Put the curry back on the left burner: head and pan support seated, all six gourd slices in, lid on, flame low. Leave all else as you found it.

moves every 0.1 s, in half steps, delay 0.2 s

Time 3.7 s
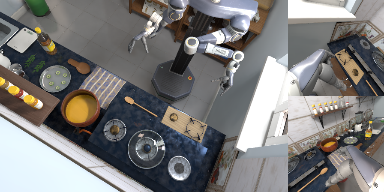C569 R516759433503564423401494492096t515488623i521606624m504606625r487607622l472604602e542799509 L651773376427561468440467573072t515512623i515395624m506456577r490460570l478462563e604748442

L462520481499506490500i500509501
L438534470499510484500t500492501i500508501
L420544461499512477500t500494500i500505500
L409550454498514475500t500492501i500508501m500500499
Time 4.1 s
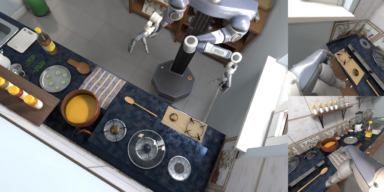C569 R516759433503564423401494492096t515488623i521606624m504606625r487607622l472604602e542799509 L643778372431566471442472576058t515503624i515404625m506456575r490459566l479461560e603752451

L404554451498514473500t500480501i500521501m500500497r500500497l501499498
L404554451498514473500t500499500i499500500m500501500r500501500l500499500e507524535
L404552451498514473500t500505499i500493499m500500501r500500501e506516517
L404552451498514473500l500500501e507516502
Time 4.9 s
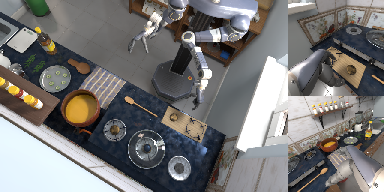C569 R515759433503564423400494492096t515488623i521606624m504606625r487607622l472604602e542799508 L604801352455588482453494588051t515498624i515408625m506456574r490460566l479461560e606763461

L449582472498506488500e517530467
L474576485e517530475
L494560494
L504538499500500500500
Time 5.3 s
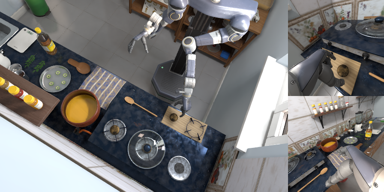C569 R515759433503564423401494492096t515488623i521606624m504606625r487607622l472604602e542799509 L589820344466593484459501591051t515498624i515408625m506456574r490460566l479461560e609768455

hold
hold
hold
hold
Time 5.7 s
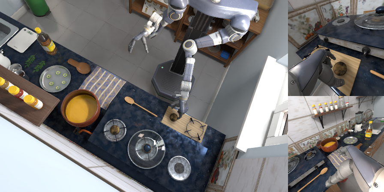C569 R516759433503564423401494492096t515488623i521606624m504606625r487607622l472604602e542799509 L589825344466593484460501591051t515498624i515408625m506456574r490460566l479461560e610771454

hold
L506496500
hold
hold
L503502501
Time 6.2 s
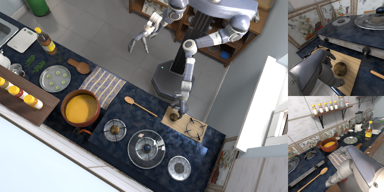C569 R516759433503564423401494492096t515488623i521606624m504606625r487607622l472604602e542799509 L589825344466593484460501591051t515498624i515408625m506456574r490460566l479461560e610771454

L506516494
L510534484
L509542482
L508544487
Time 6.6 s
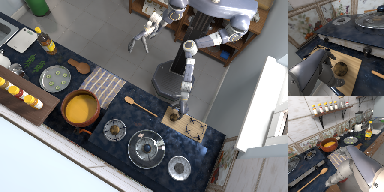C569 R515759433503564423401494492096t515488623i521606624m504606625r487607622l472604602e542799509 L590830342466593484459501591051t515498624i515408625m506456574r490460566l479461560e612772452

L504536494
L504528499
L503512501
hold
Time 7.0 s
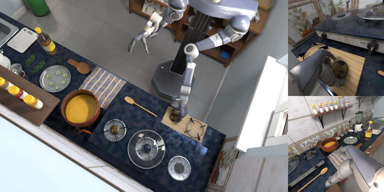C569 R516759433503564423401494492096t515488623i521606624m504606625r487607622l472604602e542799509 L591837340466593484460501591051t515498624i515408625m506456574r490460566l479461560e614775449

hold
L503500501
Lt500495500i500505500
L504498499t500492500i500506500
L504496499t500494500m500500499r500500499l500500499
Lt500495500i500504500m500500497r500500497l500500498
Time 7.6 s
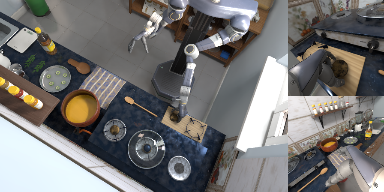C569 R516759433503564423401494492096t515488623i521606624m504606625r487607622l472604602e542799509 L591837340466593484460501591048t516497624i515411625m506456574r490460566l479461560e614776448

Lt500496500i500504500l500500497
Lt500496500i500504500m500500497r500500497
Lt500496500i500504500
Lt500496500m500500498l501500499
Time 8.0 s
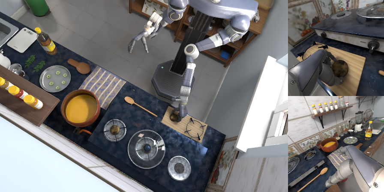C569 R515759433503564423401494492096t515488623i521606624m504606625r487607622l472604602e542799509 L591837340466593484459501591040t516491624i515415625m506456571r490460563l478461557e614775448

Li500504500r500499499
hold
L500500500t500496500
L490500495
L478500490500502500500
L466500486
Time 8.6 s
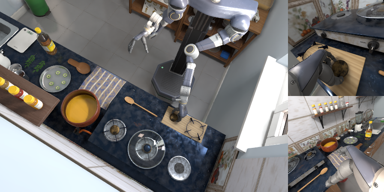C569 R516759433503564423401494492096t515488623i521606624m504606625r487607622l472604602e542799509 L590837340466593484459501591039t515490624i515416625m506456569r490459562l479461556e614775447

L460500481500504500500
L455498479
L453498479498504501500
L453500479
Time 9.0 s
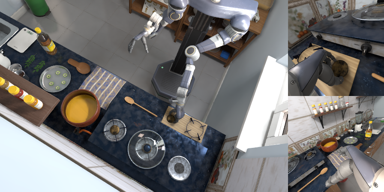C569 R515759433503564423401494492096t515488623i521606624m504606625r487607622l472604602e542799509 L581837336466593485462501592039t515490624i515416625m506456569r490459562l479461556e615773440

L456498481501504502500
L465498484
L475498487500502500500
L487500494
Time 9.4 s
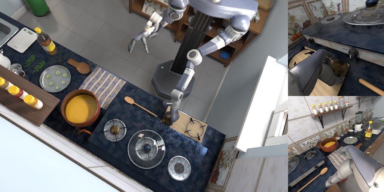C569 R516759433503564423401494492096t515488623i521606624m504606625r487607622l472604602e542799509 L572837332465593486464501593039t515490624i515416625m506456569r490459562l479461556e618770430

hold
hold
hold
Lt500498500i500502500
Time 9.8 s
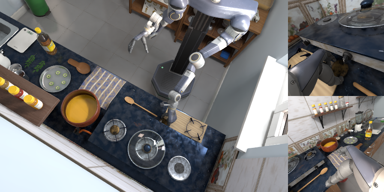C569 R516759433503564423401494492096t515488623i521606624m504606625r487607622l472604602e542799509 L569837330465593486464501593039t515490624i515416625m506456569r490459562l479461556e620769426

Lt500501500i500501500
Lt500502500i500498500
Lt500503500i500497500
Lt500504500i500496500
Lt500506500i500494500m500500501r500500501l500500501
Lm500500503r500500502l500500502
Lm500500504
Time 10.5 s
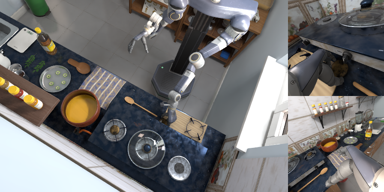C569 R515759433503564423401494492096t515488623i521606624m504606625r487607622l472604602e542799509 L569837330465593486464501593046t515495624i515411625m506456569r490459562l479461556e620769426

Lr500500502l500500502
Lm500500502
L500498500r500500502
L494498496r500501501l500500501
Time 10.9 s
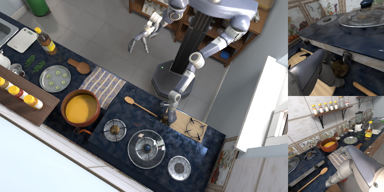C569 R515759433503564423401494492096t515488623i521606624m504606625r487607622l472604602e542799509 L569837330465593486464501593050t515497624i515408625m506456573r490459564l479461559e620769426

L492500496r500501501
L497506497
L502508499
L505504503
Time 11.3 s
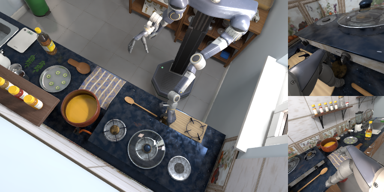C569 R515759433503564423401494492096t515488623i521606624m504606625r487607622l472604602e542799509 L567838329465593486464501593050t515498624i515408625m506456574r491460566l479461559e622767421

hold
hold
hold
hold
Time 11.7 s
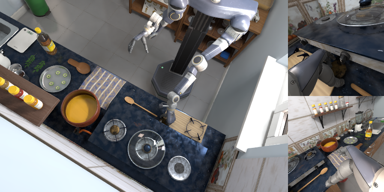C569 R515759433503564423401494492096t515488623i521606624m504606625r487607622l472604602e542799509 L567839329465593486464501593050t515498624i515408625m506456574r491460566l479461560e623767420

hold
hold
L504498505
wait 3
Lt500491500i500509500
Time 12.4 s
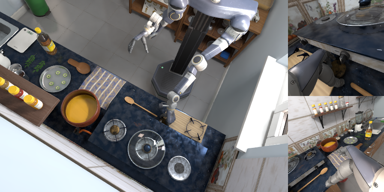C569 R515759433503564423401494492096t515488623i521606624m504606625r487607622l472604602e542799509 L567839329465593486464501593050t515498624i515408625m506456574r491460566l479461560e623767420

Lt500497500i500503500
L505496503t500492500i500508500m500500499r499500499l500500499
Lt500501500m500500501r499500500l501500500
Li500501500
Lt500494500i500505500m501500500
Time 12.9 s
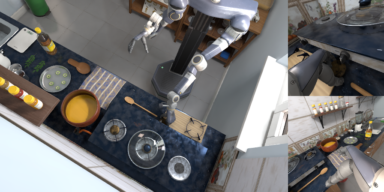C569 R515759433503564423401494492096t515488623i521606624m504606625r487607622l472604602e542799509 L567839329465593486464501593042t515492624i515415625m506456574r490460565l479461559e622767421

Lt500485500i501510500m500500497r500500497l500500498
Lt501481499i502515499
Lt501483499i502516499m500500497l501500497
Li501517499m500500497r500500497
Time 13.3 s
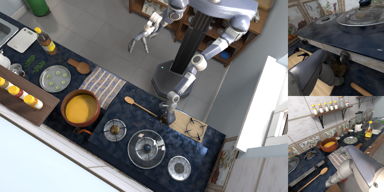C569 R515759433503564423401494492096t515488623i521606624m504606625r487607622l472604602e542799509 L567839329465593486464501593040t515491625i515415625m506456572r490460563l479461557e622767421

Lm500500497l501499498
Lm500500497r500500497l500500498
hold
L504492507m500500497r500499497l500500498
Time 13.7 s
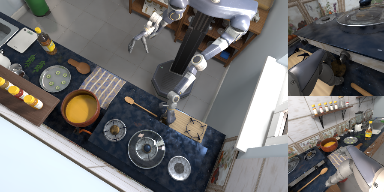C569 R515759433503564423401494492096t515488623i521606624m504606625r487607622l472604602e542799509 L567839329465593486464501593040t515491625i515416626m506456568r490460561l479460555e622767421

L509482514
L517468528m500500497r500499498l500499498e459510574
L526458542498500501500
L526446542
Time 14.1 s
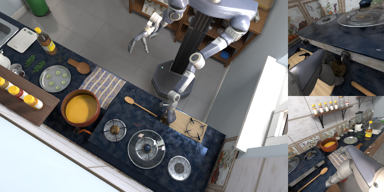C569 R515759433503564423401494492096t515488623i521606624m504606625r487607622l472604602e542799509 L569835332465593486464501593040t515491625i515416626m506456565r490459558l478460553e617769430

L515422520m500499498r500499499l500499499
L507408502
L505406496e475454508
L502412499r500499499e477454507
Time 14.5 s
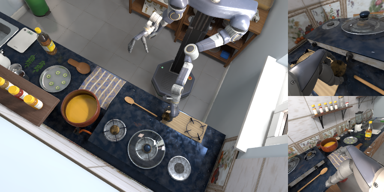C569 R515759433503564423401494492096t515488623i521606624m504606625r487607622l472604602e542799509 L572821337465593485464501593040t515491625i515416626m506455563r490459557l478459552e610766443

L503424501
L503448503
L504474501
hold
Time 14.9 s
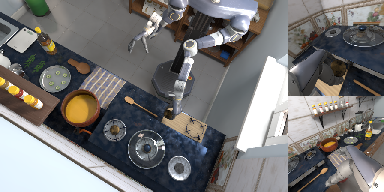C569 R515759433503564423401494492096t515488623i521606624m504606625r487607622l472604602e542799509 L572805337465593486464501593041t515491625i515416626m506455562r490458556l478458551e606758445

hold
L503498501
hold
hold
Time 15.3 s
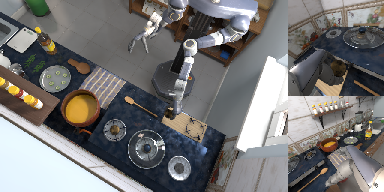C569 R515759433503564423401494492096t515488623i521606624m504606625r487607622l472604602e542799509 L572804337465593486464501593041t515491625i515416626m506455562r490458556l478458551e606758444

hold
L501498502
hold
hold
hold
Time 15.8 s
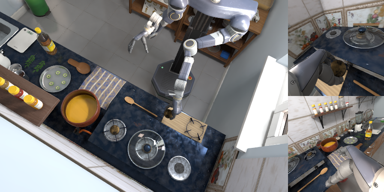C569 R515759433503564423401494492096t515488623i521606624m504606625r487607622l472604602e542799509 L572805337465593486464501593041t515491625i515416626m506455562r490458556l478458551e606758444

B504500499
Lt502483498r499499500 B514501495
B526502491
B536502488
B540502487
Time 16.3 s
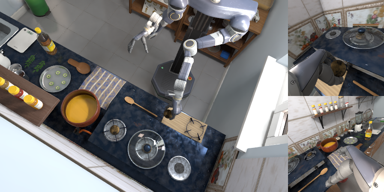C569 R514759432502563423400494493096t515488623i521606624m504606625r487607622l472604602e540799504 L569804335465592485465502594040t515491625i515416626m506455562r490457556l478458551e604758439

B536503489
L503496503 B525502492
B511501496
hold
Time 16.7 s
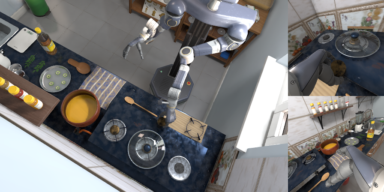C569 R505760417500564424400495496096t515488623i521606624m504606625r487607622l472604602e535799493 L557806319465593488469501595040t515491624i515416626m506455562r489457556l478458551e597758426

B499500500
B501500499
B504500499
B505500499
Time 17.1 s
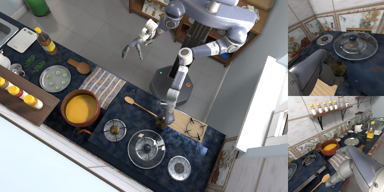C569 R506758421499563423400494497096t515488623i521606624m504606625r487607622l472604602e535799493 L557803322464592487469502595040t515491624i515416626m506455562r489457556l478458551e596758426

B506500499
B507501498
B507501497
B507500497
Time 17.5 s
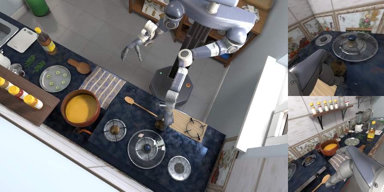C569 R504759416499564423400494497096t515488623i521606624m504606625r487607622l472604602e534799491 L555805318465593488469501595040t515491624i515416626m506455562r489457556l478458551e595758423

B508500497
B509501497
B510501497
B510501497
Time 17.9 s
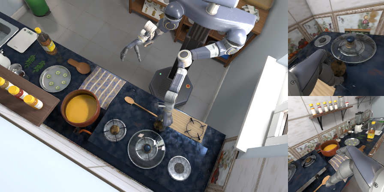C569 R502759415498564423400494498096t515488623i521606624m504606625r487607622l472604602e533799488 L552804316464593488470501596040t515491624i515416626m506455562r489457556l478458551e593758420

B510501497
B511501497
B511500496
B510500496
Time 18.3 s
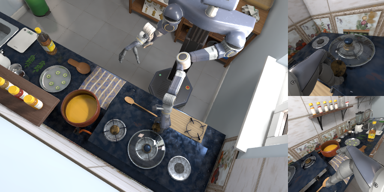C569 R500759412497564423400494499096t515488623i521606624m504606625r487607622l472604602e532799485 L549805312464593488471501596040t515491624i515416626m506455562r489457556l478458551e591758416

B510501497
B510501497
B510501496
B510501497
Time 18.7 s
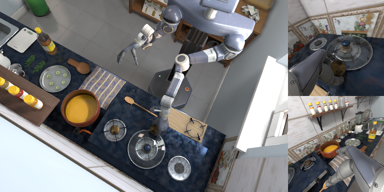C569 R498759409496564423400494500096t515488623i521606624m504606625r487607622l472604602e530799482 L546805309464593488472501596040t515491624i515416626m506455562r489457556l478458551e589758412

B509501497
B509500497
B508500497
B507500498
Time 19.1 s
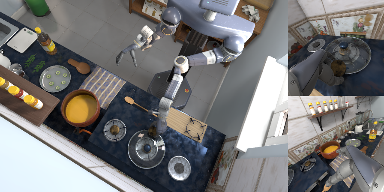C569 R496759406496564423400494501096t515488623i521606624m504606625r487607622l472604602e529799479 L543805306464593489473501596040t515491624i515416626m506455562r489457556l478458551e587758409

B506501498
B505501498
B505500498
B504500499
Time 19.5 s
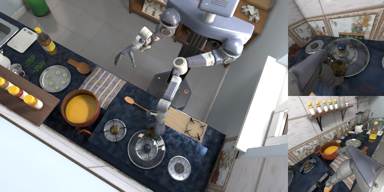C569 R494759405495564423400494502096t515488623i521606624m504606625r487607622l472604602e528799477 L540805303464593489474501597040t515491624i515416626m506455562r489457556l478458551e585758407

hold
B501500500
hold
hold
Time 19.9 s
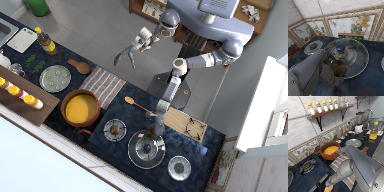C569 R493759403495564423400494502096t515488623i521606624m504606625r487607622l472604602e527799476 L539805302464593489474501597040t515491624i515416626m506455562r489457556l478458551e585758406

B501500499
hold
B502501499
B503501499
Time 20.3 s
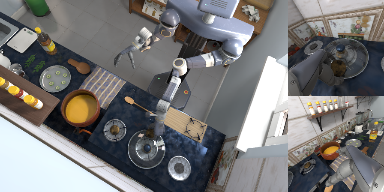C569 R493759404495564423400494502096t515488623i521606624m504606625r487607622l472604602e527799476 L539804302464593489474501597040t515491624i515416626m506455562r489457556l478458551e584758405

B504500499
B504500499
B504500499
B504500499
